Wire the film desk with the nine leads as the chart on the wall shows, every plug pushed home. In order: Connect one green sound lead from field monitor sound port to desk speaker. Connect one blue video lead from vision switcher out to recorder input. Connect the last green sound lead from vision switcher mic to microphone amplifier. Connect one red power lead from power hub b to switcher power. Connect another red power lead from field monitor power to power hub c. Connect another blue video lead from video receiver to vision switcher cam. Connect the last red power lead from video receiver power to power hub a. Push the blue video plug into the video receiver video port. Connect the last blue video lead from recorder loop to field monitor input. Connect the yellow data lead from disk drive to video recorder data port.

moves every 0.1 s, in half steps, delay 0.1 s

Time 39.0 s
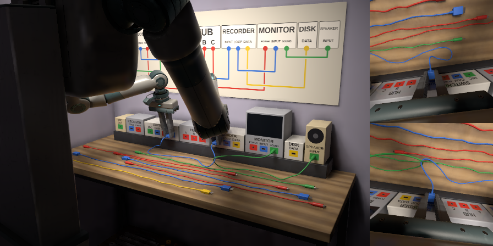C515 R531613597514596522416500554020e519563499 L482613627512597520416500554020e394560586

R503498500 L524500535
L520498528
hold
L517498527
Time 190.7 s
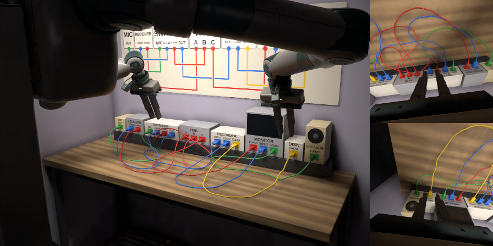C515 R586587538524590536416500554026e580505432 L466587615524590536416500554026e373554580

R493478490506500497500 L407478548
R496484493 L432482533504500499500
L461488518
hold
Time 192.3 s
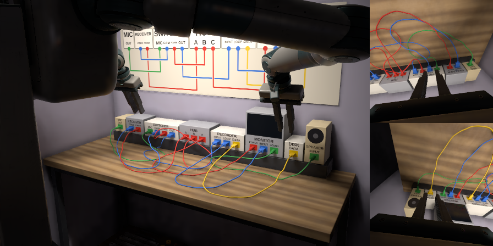C515 R586583536525589539416500554026e581504428 L450583623525588539416500554026e352544580

L500498497
hold
hold
hold
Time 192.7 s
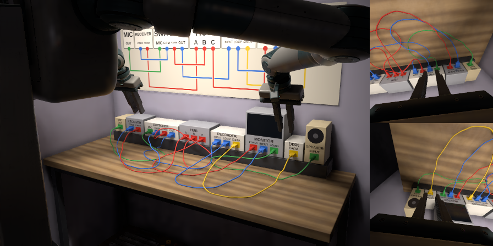C515 R586583536525589539416500554026e581504427 L450583623525588539416500554026e352545580

hold
hold
hold
hold
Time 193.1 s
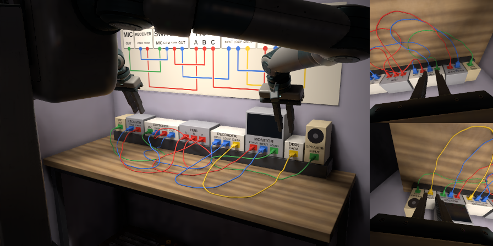C515 R586583536525589539416500554026e581504427 L450583623525588539416500554026e352545580

done
